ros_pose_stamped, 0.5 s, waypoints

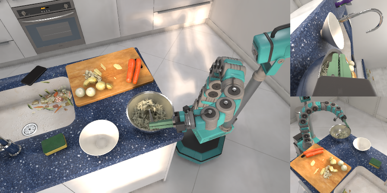R 546 217 979, 92 -33 -22, 5 -47 88, 1. Camera 711 583 1695, -21 -57 -79, -94 35 0
pose: {position: {x: 0.5461, y: 0.2173, z: 0.9792}, orientation: {x: 0.720, y: 0.301, z: 0.462, w: 0.420}}
gripper: {position: 0.0014}

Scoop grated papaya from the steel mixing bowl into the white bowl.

pose: {position: {x: 0.5477, y: 0.2216, z: 0.9799}, orientation: {x: 0.700, y: 0.316, z: 0.449, w: 0.457}}
gripper: {position: 0.0000}
